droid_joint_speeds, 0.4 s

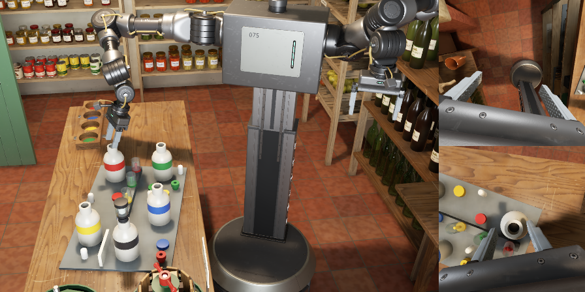R joints 102 92 -130 126 -61 -36 163, 313 -562 185, 24 -25 -94, -71 -70 0, 56. L joints -30 137 47 119 -73 36 156, 430 344 504, 0 0 -100, 0 -100 0, 110. Torso joints 884. Base. Camera 1708 202 1187, -81 -20 -55, -24 97 1

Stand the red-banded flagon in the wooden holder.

[-0.20, -0.12, -0.15, -0.13, 0.42, -0.08, -0.14, 0.49, 0.00, -0.01, 0.00, 0.00, 0.00, 0.00, 0.00, 0.00, 0.000, 0.000, 0.000, 0.000]
